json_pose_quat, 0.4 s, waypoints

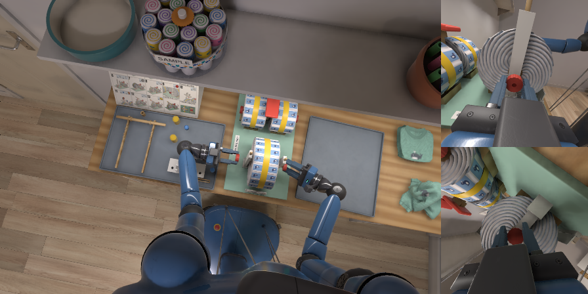R 445 -107 121, 37 87 -32, -64 -1 -77, 34. L 435 124 133, 2 -100 -3, -100 -2 0, 34. Base. Camera 208 147 1312, 22 4 -98, 19 -98 0
{"right": {"position": [0.445, -0.107, 0.121], "rotation": [0.581, -0.707, 0.398, 0.065], "gripper": 0.034}, "left": {"position": [0.435, 0.124, 0.133], "rotation": [0.488, 0.512, -0.503, 0.497], "gripper": 0.034}, "base": [0.000, 0.000, 0.000]}

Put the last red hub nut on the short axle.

{"right": {"position": [0.445, -0.091, 0.121], "rotation": [0.581, -0.707, 0.398, 0.064], "gripper": 0.024}, "left": {"position": [0.437, 0.111, 0.127], "rotation": [0.497, 0.504, -0.493, 0.505], "gripper": 0.000}, "base": [0.000, 0.001, 0.000]}
